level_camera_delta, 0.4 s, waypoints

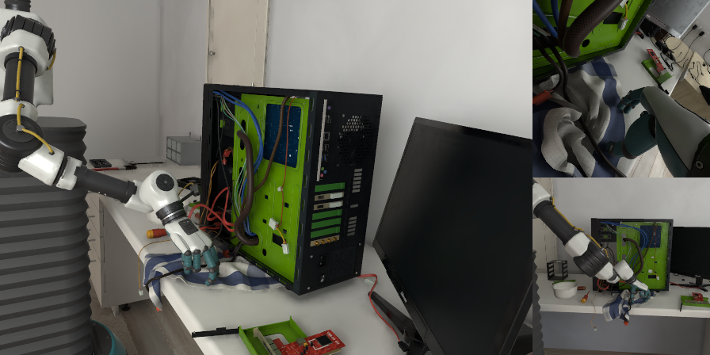R -131 432 872, 6 100 6, 81 -2 -58, 61, tips 15 9 125, 24 85 126, 6 85 126, -10 40 66, -21 39 59. Camera 1188, 1 21 98, 100 -6 0

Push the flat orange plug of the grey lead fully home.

R500502500500500500487t500508500i500492500m500492500r500500500l501499499
